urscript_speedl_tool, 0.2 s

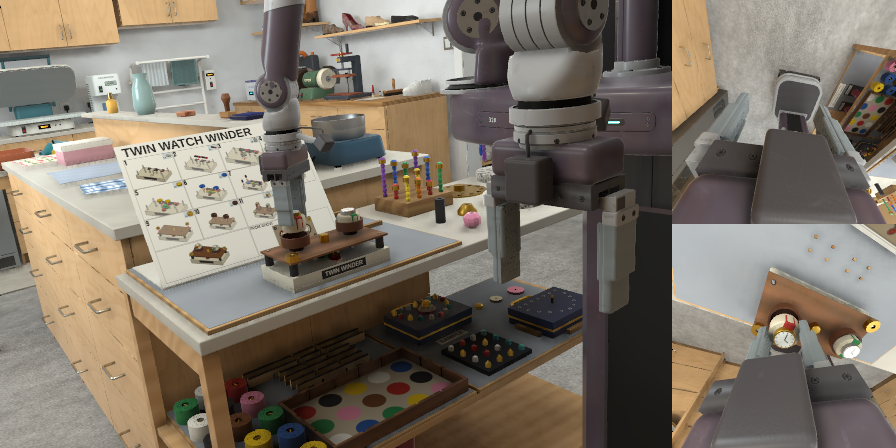R -108 267 1071, 0 100 0, 37 0 93, 42. L 171 205 498, 0 100 0, -60 0 80, 94. Base. Camera 401, -3 26 96, 99 10 0

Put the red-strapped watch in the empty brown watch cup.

speedl(in_tool([0.006, 0.003, 0.022, -0.01, -0.01, 0.04]), a=5) # right
rq_move(149) # right
speedl(in_tool([0.000, 0.000, 0.000, 0.00, 0.00, 0.00]), a=5) # left
rq_move(0) # left
set_base([0.000, 0.000, 0.00])
